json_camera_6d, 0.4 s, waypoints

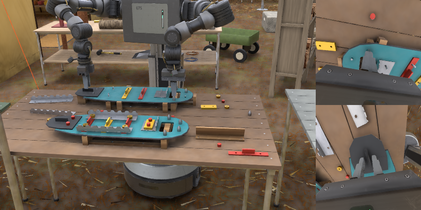R -373 -104 1838, 3 91 41, 14 -41 90, 22. L 79 -57 1706, 4 91 41, -98 -5 20, 0. Base. Camera 734, -3 -91 -41
{"right": {"position": [-0.373, -0.104, 1.838], "rotation": [-0.989, -0.034, 0.143, 0.144, -0.407, 0.902], "gripper": 0.022}, "left": {"position": [0.079, -0.057, 1.706], "rotation": [-0.200, 0.413, -0.888, -0.979, -0.050, 0.197], "gripper": 0.000}, "base": [0.000, 0.000, 0.000]}

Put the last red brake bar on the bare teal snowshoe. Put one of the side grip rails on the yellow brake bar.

{"right": {"position": [-0.417, -0.169, 1.887], "rotation": [-0.972, -0.071, 0.224, 0.233, -0.404, 0.885], "gripper": 0.021}, "left": {"position": [0.125, -0.070, 1.626], "rotation": [0.219, 0.398, -0.891, -0.975, 0.120, -0.186], "gripper": 0.022}, "base": [0.000, 0.000, 0.000]}
